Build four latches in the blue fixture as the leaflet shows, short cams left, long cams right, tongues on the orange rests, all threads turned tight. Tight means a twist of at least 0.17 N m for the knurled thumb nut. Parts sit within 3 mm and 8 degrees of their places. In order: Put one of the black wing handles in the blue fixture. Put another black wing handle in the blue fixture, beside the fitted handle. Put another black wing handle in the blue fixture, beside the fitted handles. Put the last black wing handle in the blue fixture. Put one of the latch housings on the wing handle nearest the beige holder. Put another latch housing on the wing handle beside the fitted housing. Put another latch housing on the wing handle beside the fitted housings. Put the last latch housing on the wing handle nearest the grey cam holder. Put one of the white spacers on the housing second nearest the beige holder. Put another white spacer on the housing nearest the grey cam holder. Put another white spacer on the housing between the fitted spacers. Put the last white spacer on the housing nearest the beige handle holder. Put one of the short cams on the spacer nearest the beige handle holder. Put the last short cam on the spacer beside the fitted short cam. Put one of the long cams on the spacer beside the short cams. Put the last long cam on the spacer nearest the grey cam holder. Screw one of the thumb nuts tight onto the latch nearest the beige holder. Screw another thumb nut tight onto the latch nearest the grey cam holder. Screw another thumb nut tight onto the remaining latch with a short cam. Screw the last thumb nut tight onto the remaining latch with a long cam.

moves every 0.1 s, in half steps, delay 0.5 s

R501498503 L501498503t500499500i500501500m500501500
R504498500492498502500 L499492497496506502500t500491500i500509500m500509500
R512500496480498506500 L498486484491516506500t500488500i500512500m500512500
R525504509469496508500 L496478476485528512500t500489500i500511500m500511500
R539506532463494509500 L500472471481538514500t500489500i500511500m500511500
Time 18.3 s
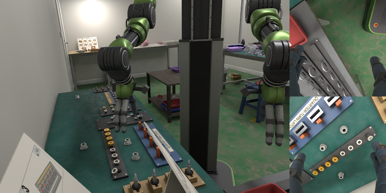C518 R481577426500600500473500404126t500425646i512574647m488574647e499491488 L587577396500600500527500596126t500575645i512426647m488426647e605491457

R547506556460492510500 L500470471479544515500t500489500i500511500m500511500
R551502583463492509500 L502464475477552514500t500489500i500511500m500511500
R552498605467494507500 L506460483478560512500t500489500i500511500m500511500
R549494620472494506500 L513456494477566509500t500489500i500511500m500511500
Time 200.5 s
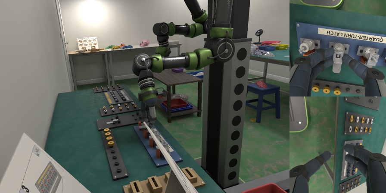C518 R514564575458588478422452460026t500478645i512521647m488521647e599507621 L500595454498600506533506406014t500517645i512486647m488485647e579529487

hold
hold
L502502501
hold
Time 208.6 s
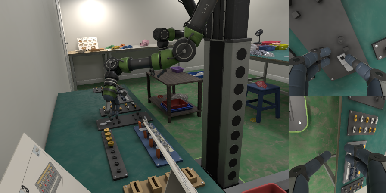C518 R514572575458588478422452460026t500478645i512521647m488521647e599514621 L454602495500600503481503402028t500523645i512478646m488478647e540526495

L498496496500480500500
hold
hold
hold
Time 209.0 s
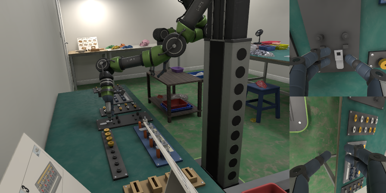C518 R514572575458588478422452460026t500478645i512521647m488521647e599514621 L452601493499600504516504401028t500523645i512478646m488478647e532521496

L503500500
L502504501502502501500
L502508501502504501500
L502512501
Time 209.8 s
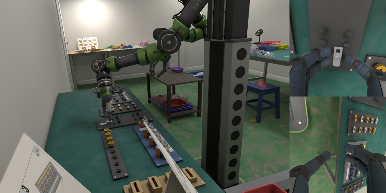C518 R514572575458588478422452460026t500478645i512521647m488521647e599514621 L450601493498600504532505405028t500523645i512478646m488478647e527518496

L503514500
L503512500
L502512501
hold
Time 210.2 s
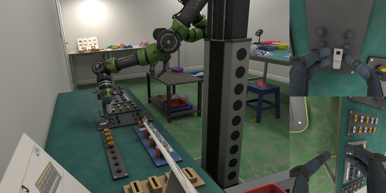C518 R514572575458588478422452460026t500478645i512521647m488521647e599514621 L451604493498600505531505405028t500523645i512478646m488478647e527518496

hold
hold
hold
Lt500495500i500504501m500505500
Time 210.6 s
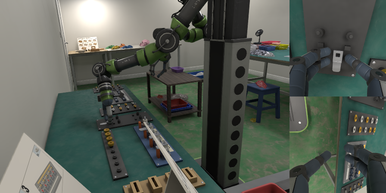C518 R514572575458588478422452460026t500478645i512521647m488521647e599514621 L451606493498600505531505405028t500523645i512478646m488478647e526517496

hold
Li500504500m500505500
Lt500496500i500506500m500505500
Lt500496500i500506500m500505500
Lt500496500m500506500
Lt500498499i500502499m500502499
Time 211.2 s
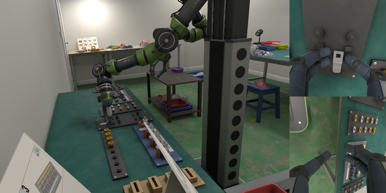C518 R514572575458588478422452460026t500478645i512521647m488521647e599514621 L450607493498600505531505405025t500521645i512479647m488480647e525516496

Lt500494498i500504498m500505498
Lt500490496i500507497m500507497
Lt500489496i500508497m500508497
Lt500489496i500508497m500509497
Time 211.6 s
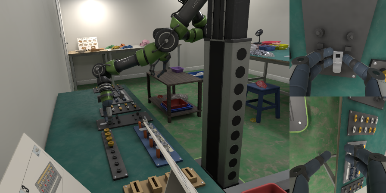C518 R514572575458588478422452460026t500478645i512521647m488521647e599514621 L450607493498600505531505405017t500518645i512484647m488484647e525516496

hold
hold
hold
L502486497
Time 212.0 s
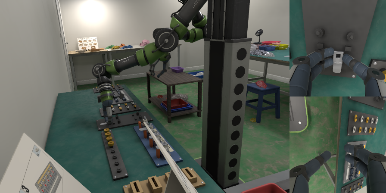C518 R514572575458588478422452460026t500478645i512521647m488521647e599514621 L450607493498600505531505405015t500517645i512485647m488485647e525516496

L504464498
L513434492
L532406486
L558398472
L582404462
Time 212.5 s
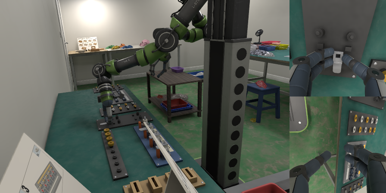C518 R514572575458588478422452460026t500478645i512521647m488521647e599514621 L450607493498600505531505405014t500516645i512485647m488485647e525516496

L602426452
L614452445
L622476441500498497500
L624492441
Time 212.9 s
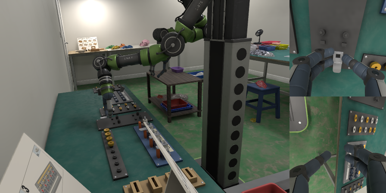C518 R514572575458588478422452460026t500478645i512521647m488521647e599514621 L453596491498600505531505405014t500516645i512485647m488485647e531521495

L621512443
L610532448
L586546460
L554548475498498499500
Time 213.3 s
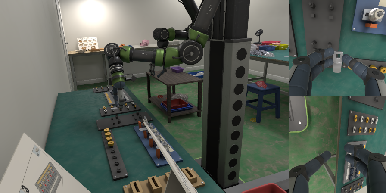C518 R514572575458588478422452460026t500478645i512521647m488521647e599514621 L470584483497600505531505405014t500516645i512485647m488485647e549530491

L527536490
L510520497
L503508500
hold
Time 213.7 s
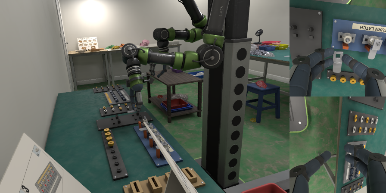C518 R514572574458588478422452460026t500478645i512521647m488521647e599514621 L489586474498600505531505405014t500516645i512485647m488485647e569535488

hold
hold
L500500500502502501500
L500504500502502504500
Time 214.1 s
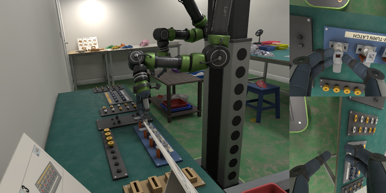C518 R514572575458588478422452460026t500478645i512521647m488521647e599514621 L494592472499600504532504405014t500516645i512485647m488485647e575536488

L500508500502504504500
L503512500
L503512500
L503514500502500501500
L500512500
L500514500
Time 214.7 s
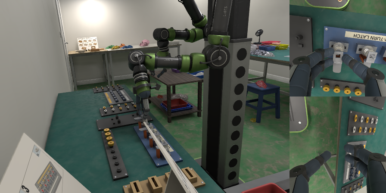C518 R514572575458588478422452460026t500478645i512521647m488521647e599514621 L494593472498600505532505405014t500516645i512485647m488485647e576536488

L500510500
hold
hold
L502500501
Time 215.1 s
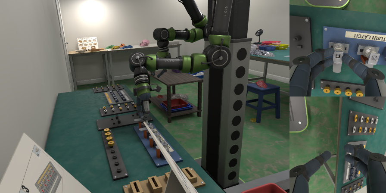C518 R514572575458588478422452460026t500478645i512521647m488521647e599514621 L494595472497600506530506405014t500516645i512485647m488485647e577536488

hold
hold
hold
hold
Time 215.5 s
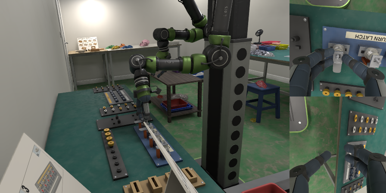C518 R514572575458588478422452460026t500478645i512521647m488521647e599514621 L494597472497600506531507405014t500516645i512485647m488485647e576536488

hold
L501500498
L501502498
L501504498
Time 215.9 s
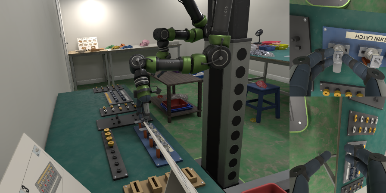C518 R514572575458588478422452460026t500478645i512521647m488521647e599514621 L494597472497600506530507405014t500516645i512485647m488485647e576536488

hold
L502502501
hold
hold
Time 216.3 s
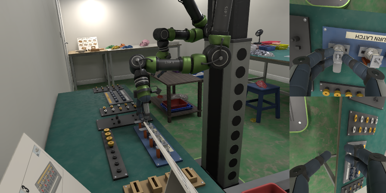C518 R514572575458588478422452460026t500478645i512521647m488521647e599514621 L494597472497600506530507405014t500516645i512485647m488485647e576536488

Lt500495498i500504498m500505498
Lt500499500i500500501m500500501
Lt500502500i500498500m500498500
Lt500503500i500497500m500497500
Lt500504500i500496500m500496500
Lm500496500
Li500497500m500496500
Lt500501500
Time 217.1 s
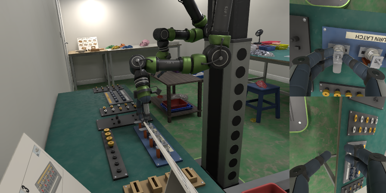C518 R514572575458588478422452460026t500478645i512521647m488521647e599514621 L494597472497600506530507405016t500517645i512484647m488484647e576536488

L500488500t500501500m500499499
L500470500
L500456500
L501454498
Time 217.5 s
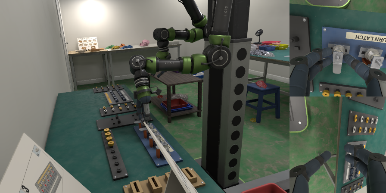C518 R514572575458588478422452460026t500478645i512521647m488521647e599514621 L494598472497600506530507405024t500521645i512480647m488480647e577536488

L503464500
L503478500
hold
hold
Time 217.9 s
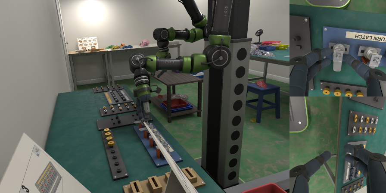C518 R514572575458588478422452460026t500478645i512521647m488521647e599514621 L494594472497600506530507405026t500522645i512479647m488479646e577536488

hold
L500500500
hold
L500500500
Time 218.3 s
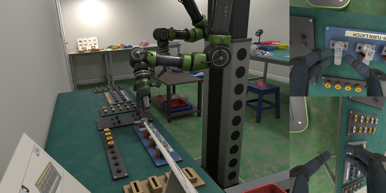C518 R514572575458588478422452460026t500478645i512521647m488521647e599514621 L494589472497600506531507405026t500522645i512479647m488479646e577536488

L499500502
hold
L500500500
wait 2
R502496501 L500494500
R502484501e500484500 L500484500e500484500
R502466501e500466500 L500466500e500466500
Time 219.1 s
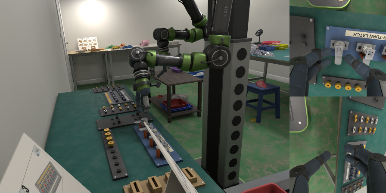C518 R514572575458588478422452460026t500478645i512521647m488521647e599514621 L494589472497600506530507405026t500522645i512479647m488479646e576536488

R501448498e499452502 L503448500e500452500
R501436498e499448502 L503436500e500448500
R501438498e500448500 L503438500e500448500
R502442501e500448500 L502442501e500448500
R502448501e500448500 L502448501e500448500
R502448501e500448500 L500448500e500448500
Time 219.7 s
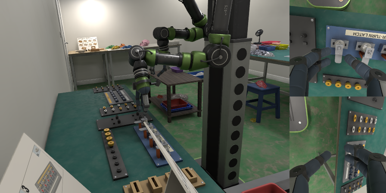C518 R514569575458588478422452460026t500478645i512521647m488521647e599512621 L494587472497600506530507405026t500522645i512479647m488479646e576534488

R502450501e500448500 L500450500e500448500
R503460500e500448500 L501460498e500448500
Re500464500 L503476500e500464500
R501490498
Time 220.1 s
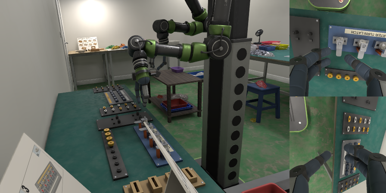C518 R514559574458588478422452460026t500478645i512521647m488521647e599503621 L494577472497600506530507405026t500522645i512479647m488479646e576525488

R500498500
L500498500
hold
hold
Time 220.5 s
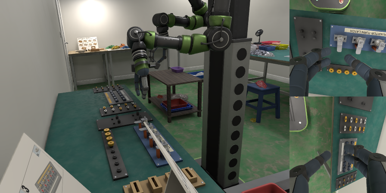C518 R514550575458588478422452460026t500478645i512521647m488521647e599493621 L494568472497600506530507405026t500522645i512479647m488479646e576515488

L498504496498482513500t500502500i500498500m500498500
L494510491498462528500
L488518482499434540500
L481522475504410547500
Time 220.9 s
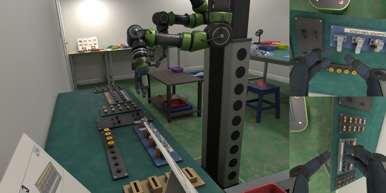C518 R514550575458588478422452460026t500478645i512521647m488521647e599492621 L494567472497600506530507405026t500522645i512479647m488479646e576514488

L476528468510394541500
L472530466519386533500
L468532465527382524500
L466532464532382517500
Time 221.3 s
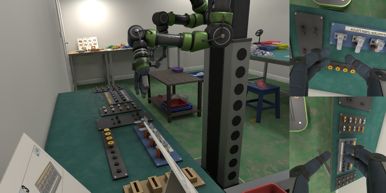C518 R514549575458588478422452460026t500478645i512521647m488521647e599492621 L493568471487599504542509410029t500523645i512477647m488478646e579514488

L466532464535382512500
L466532464538382509500
L466530464540382506500
L468530463539382503500
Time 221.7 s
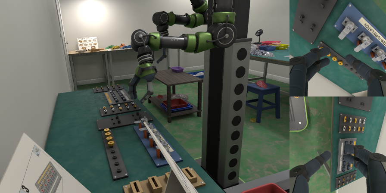C518 R514549575458588478422452460026t500478645i512521647m488521647e599492621 L489572467466594496578526443030t500524645i512477647m488477646e580514487

L468530463539382496500
L466530464538384488500
L464530465537384482500
L464528465533384477500
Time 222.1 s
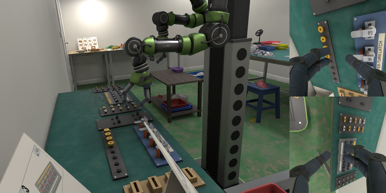C518 R514549575458588478422452460026t500478645i512521647m488521647e599492621 L482578460463592489592538511030t500524645i512477647m488477646e571514485

L466528464530382475500
L466528464524382476500
L468530465518380481500
L468530465512378489500
